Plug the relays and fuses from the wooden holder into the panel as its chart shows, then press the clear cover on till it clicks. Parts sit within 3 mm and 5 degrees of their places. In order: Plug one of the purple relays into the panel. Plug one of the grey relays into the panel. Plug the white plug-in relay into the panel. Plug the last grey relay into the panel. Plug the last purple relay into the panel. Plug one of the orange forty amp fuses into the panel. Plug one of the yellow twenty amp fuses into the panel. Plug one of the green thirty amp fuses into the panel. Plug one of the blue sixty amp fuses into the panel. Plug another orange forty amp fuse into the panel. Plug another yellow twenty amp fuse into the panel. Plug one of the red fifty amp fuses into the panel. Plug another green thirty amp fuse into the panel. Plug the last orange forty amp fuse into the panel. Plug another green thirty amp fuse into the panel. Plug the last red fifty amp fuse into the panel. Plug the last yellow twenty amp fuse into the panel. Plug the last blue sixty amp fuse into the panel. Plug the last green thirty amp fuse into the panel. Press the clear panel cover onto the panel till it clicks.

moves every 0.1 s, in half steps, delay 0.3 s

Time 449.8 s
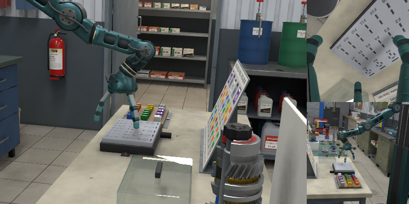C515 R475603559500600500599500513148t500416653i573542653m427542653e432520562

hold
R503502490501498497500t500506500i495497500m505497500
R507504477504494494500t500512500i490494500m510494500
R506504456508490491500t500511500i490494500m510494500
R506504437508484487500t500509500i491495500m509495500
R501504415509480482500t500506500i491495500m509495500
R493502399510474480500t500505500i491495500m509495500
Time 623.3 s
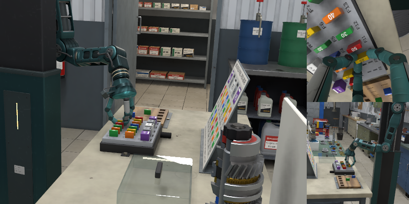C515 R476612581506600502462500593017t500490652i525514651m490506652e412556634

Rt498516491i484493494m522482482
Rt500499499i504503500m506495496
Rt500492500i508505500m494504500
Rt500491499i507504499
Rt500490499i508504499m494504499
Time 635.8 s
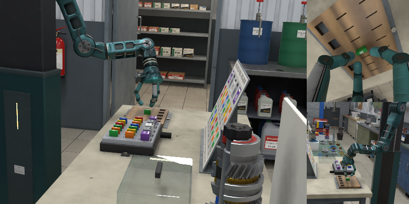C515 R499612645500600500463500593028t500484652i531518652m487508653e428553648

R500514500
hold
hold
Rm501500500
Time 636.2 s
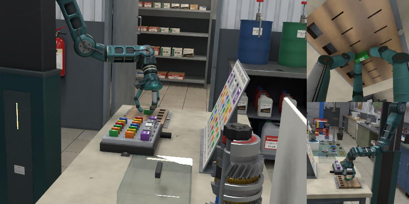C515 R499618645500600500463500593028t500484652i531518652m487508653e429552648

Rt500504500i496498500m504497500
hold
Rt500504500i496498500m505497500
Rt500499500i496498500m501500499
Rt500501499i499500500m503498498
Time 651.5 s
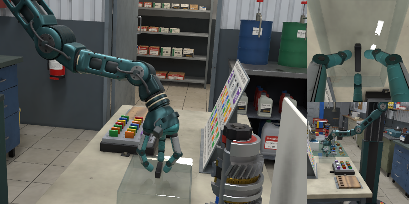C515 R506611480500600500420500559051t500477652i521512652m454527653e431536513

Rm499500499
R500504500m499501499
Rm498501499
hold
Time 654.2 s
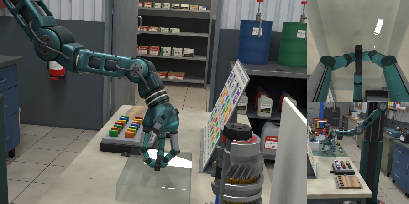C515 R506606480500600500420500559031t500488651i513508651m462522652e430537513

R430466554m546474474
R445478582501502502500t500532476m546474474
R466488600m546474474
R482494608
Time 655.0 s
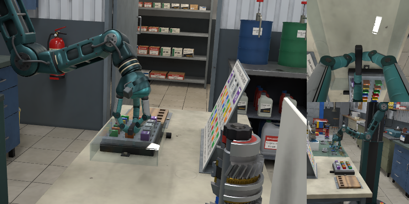C515 R487592506500600499420501560031t500488651i513508651m462522652e410551526

R499498608
R499500610500500500500
R499498610
R499498608
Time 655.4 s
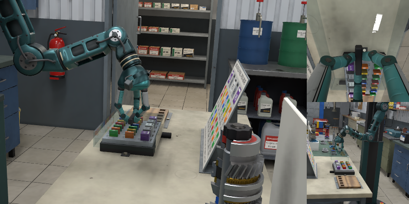C515 R486592529500600500421500561031t500488651i513508651m462522652e408552534

R497498604502502499500
R497500598
R499508583
R500520568
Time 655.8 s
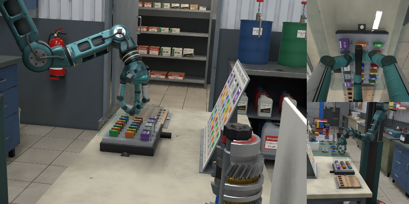C515 R485592553500600499421501561031t500488651i513508651m462522652e410551542

R500530542
R499532522
R498526507m547475474
R498516501m547475474
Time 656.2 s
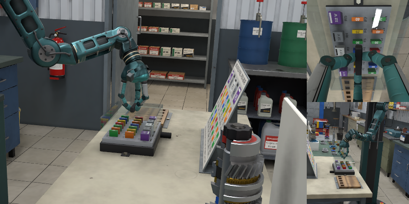C515 R485595569501600500421501562031t500488651i513508651m462522652e413548550

R499506498m547475474
R500502500m547475474
Rm547475474
R500498500m547475474
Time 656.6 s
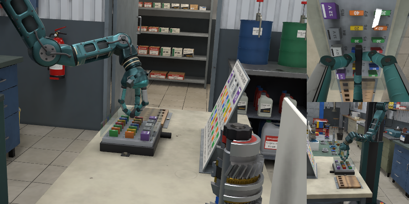C515 R485601571500600500421500562031t500488651i513508651m462522652e413548551

Rm547475474
Rt501532477m547475474
Rm547475474
R499498498m547475474
Rm547475474
Ri461477462m547475474
R498498501i461477462m547475474
Rt501531477i461477462m547475474
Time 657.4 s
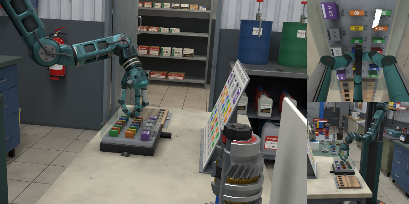C515 R485601571501600500421500562031t500488651i513508651m462522652e413548551

R500498500501500502500t501531477i461477462m547475474
R503500497t501531477i461477462m547475474
R503504497501500502500t501531477i461477462m547475474
R502508499t501531477i461477462m547475474
R500510500t501531477i461477462m547475473
R498512501t501531477i461477462m547475473
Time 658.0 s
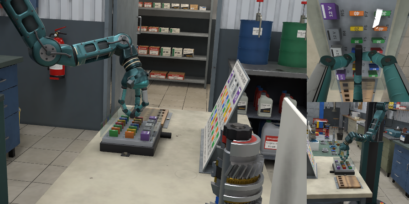C515 R485601571500600500421500562031t500488651i513508651m462522652e414548550

R498512501t501531477i461477462m547475473
R500512500t501531477i461477462m547475473
R500512500t501531477i461477462m547475473
R499512498t501531477i461477462m547475473
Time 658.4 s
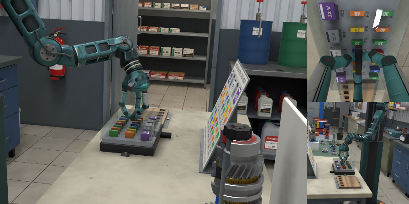C515 R486603571499600500421499562031t500488651i513508651m462522652e414548550

R497518499t501531478i461476462m547476474
R497522499t501531478m547476474
R497528499t501531477m547476473
R498532501t500532476m546474475
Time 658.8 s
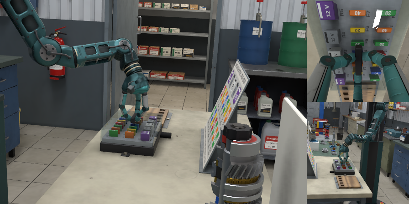C515 R486605571500600501421499562031t500488651i513508651m462522651e414547550

R500526500
R498518501
R498510501
R497500499
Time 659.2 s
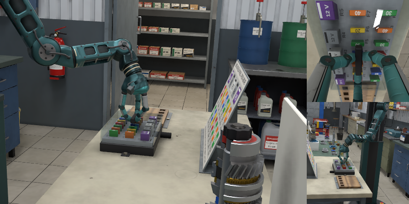C515 R486605571501600501421500562031t500488651i513508651m462522651e414547551

R497496499
R497494499500500500500
hold
hold
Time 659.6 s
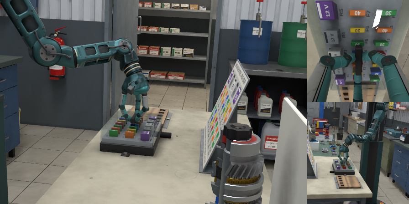C515 R486605571499600501421499562031t500488651i513508651m462522651e414548550

R499498498t500526483i468481474m537479484
Rt500509495i487493493m514492497
Rt500499500i500500501m500500501
R500500500t500499500i501500500m499500500
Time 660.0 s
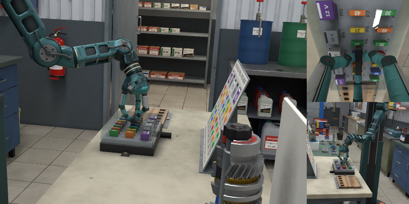C515 R486605571499600501421499562031t500488651i513508651m462522651e413548550

Rt500499500i501501500m499500500
R500500500t500499499i501501499m499501499
R498496501t500493500i506503500m496502500
R498490501t500478500i517510500m490506500
R500480500t500474501i520512501m487507501
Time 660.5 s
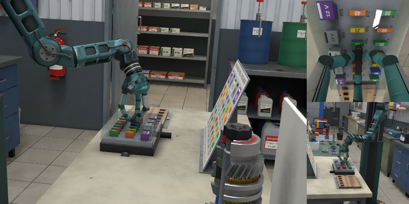C515 R486605571499600501421499562037t500485652i516509652m459523652e414548550

R499474498t500477500i519511500m485508500
R500464500t500482500i516510500m485508500
R500456500t500483500i516509500m485509500
R500446500t500483500i515509500m486508499
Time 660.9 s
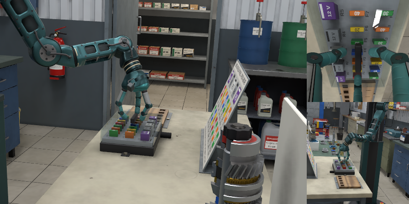C515 R486602571500600501421499562074t500462652i532519652m448530653e414548550

R496440501m492505499
R490430501m498501500
R482424502m502499500
R468430505m503498500
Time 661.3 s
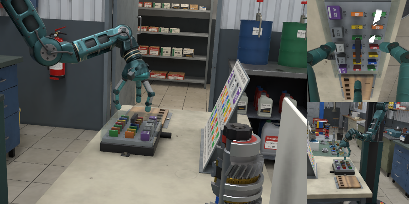C515 R485592570500600501421499562117t500440652i551530653m430540652e414547551

R455440509m504498500
R450460509m503498500
R454478507m503498500
R465492503m503498500
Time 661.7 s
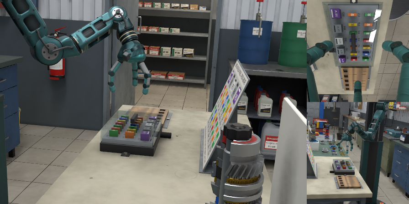C515 R480577571500600501421499562120t500436652i554531652m432539652e415547552

R478498503m504498500
R490500501m504498500
Rm504498500
Rm504498500
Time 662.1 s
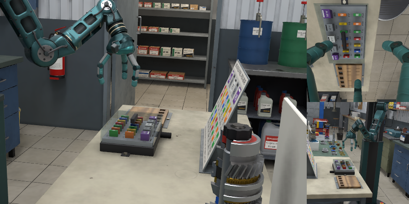C515 R471572572500600501421499562117t500436652i554531652m436537652e411549552

Rm504498500
Rm504498500
Rm504498500
hold
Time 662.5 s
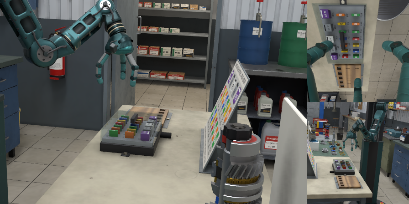C515 R471572573499600501421499562113t500436652i554531652m441534652e410549552

hold
hold
hold
hold
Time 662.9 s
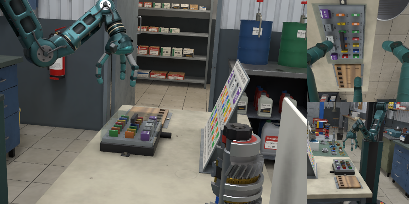C515 R471572573499600501421499562110t500436652i554531652m445532652e410549552

hold
